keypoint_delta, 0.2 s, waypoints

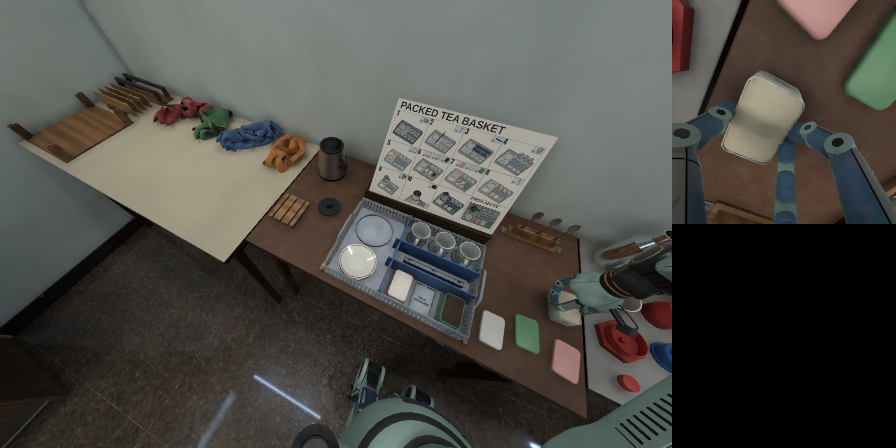R 634 656 153, 0 100 0, -90 0 43, 38, tips 0 -59 149, 9 6 147, -7 7 147. Base. Head 28 58. Camera 698, 0 85 53, 100 0 0

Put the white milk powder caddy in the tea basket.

R499490500487500506513500494t500508500i498494498m501494498
